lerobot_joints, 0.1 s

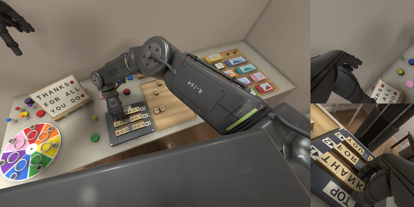R joints 89 -21 -136 53 150 -81 -137, 389 95 35, 0 -3 -100, -99 -16 1, 24, tips 12 20 105, 19 57 105, 5 56 105, -9 35 47, -18 35 43. L joints 149 62 -125 117 92 -71 52, 481 261 393, 0 0 -100, -100 0 0, 81, tips 13 10 103, 18 -89 104, 3 -90 105, -11 -90 102, -24 -88 86. Torso joints 735. Base. Head -13 61. Camera 117 -11 587, 47 -11 -88, -22 -98 0
{"right_j1.pos": 88.9, "right_j2.pos": -20.6, "right_j3.pos": -136.1, "right_j4.pos": 52.8, "right_j5.pos": 150.1, "right_j6.pos": -80.6, "right_j7.pos": -136.5, "right_grip.pos": 30, "right_thumb_x.pos": 12.1, "right_thumb_y.pos": 20.0, "right_thumb_z.pos": 104.6, "right_index_x.pos": 19.4, "right_index_y.pos": 57.2, "right_index_z.pos": 105.5, "right_middle_x.pos": 4.7, "right_middle_y.pos": 56.2, "right_middle_z.pos": 105.2, "right_ring_x.pos": -8.5, "right_ring_y.pos": 35.1, "right_ring_z.pos": 47.1, "right_little_x.pos": -18.3, "right_little_y.pos": 34.9, "right_little_z.pos": 42.6, "left_j1.pos": 148.7, "left_j2.pos": 61.7, "left_j3.pos": -125.3, "left_j4.pos": 116.8, "left_j5.pos": 92.0, "left_j6.pos": -71.3, "left_j7.pos": 51.6, "left_grip.pos": 100, "left_thumb_x.pos": 12.6, "left_thumb_y.pos": 10.3, "left_thumb_z.pos": 103.3, "left_index_x.pos": 17.7, "left_index_y.pos": -89.1, "left_index_z.pos": 104.2, "left_middle_x.pos": 3.3, "left_middle_y.pos": -89.6, "left_middle_z.pos": 105.2, "left_ring_x.pos": -10.6, "left_ring_y.pos": -90.1, "left_ring_z.pos": 102.1, "left_little_x.pos": -23.7, "left_little_y.pos": -87.9, "left_little_z.pos": 85.7, "t1.pos": 735.0, "forward.pos": 0.0, "left.pos": 0.0, "turn_left.pos": 0.0, "pan.pos": -12.5, "tilt.pos": 61.3}

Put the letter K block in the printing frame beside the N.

{"right_j1.pos": 90.2, "right_j2.pos": -20.2, "right_j3.pos": -135.4, "right_j4.pos": 54.3, "right_j5.pos": 150.2, "right_j6.pos": -80.6, "right_j7.pos": -135.9, "right_grip.pos": 34, "right_thumb_x.pos": 12.1, "right_thumb_y.pos": 18.6, "right_thumb_z.pos": 104.6, "right_index_x.pos": 19.4, "right_index_y.pos": 60.2, "right_index_z.pos": 105.5, "right_middle_x.pos": 4.7, "right_middle_y.pos": 59.8, "right_middle_z.pos": 105.3, "right_ring_x.pos": -8.8, "right_ring_y.pos": 35.3, "right_ring_z.pos": 46.8, "right_little_x.pos": -18.0, "right_little_y.pos": 34.9, "right_little_z.pos": 42.5, "left_j1.pos": 148.7, "left_j2.pos": 61.7, "left_j3.pos": -125.3, "left_j4.pos": 116.8, "left_j5.pos": 92.0, "left_j6.pos": -71.3, "left_j7.pos": 51.6, "left_grip.pos": 100, "left_thumb_x.pos": 12.6, "left_thumb_y.pos": 10.3, "left_thumb_z.pos": 103.3, "left_index_x.pos": 17.7, "left_index_y.pos": -89.1, "left_index_z.pos": 104.2, "left_middle_x.pos": 3.3, "left_middle_y.pos": -89.6, "left_middle_z.pos": 105.2, "left_ring_x.pos": -10.6, "left_ring_y.pos": -90.1, "left_ring_z.pos": 102.1, "left_little_x.pos": -23.7, "left_little_y.pos": -87.9, "left_little_z.pos": 85.7, "t1.pos": 734.9, "forward.pos": 0.0, "left.pos": 0.0, "turn_left.pos": 0.0, "pan.pos": -12.5, "tilt.pos": 61.3}
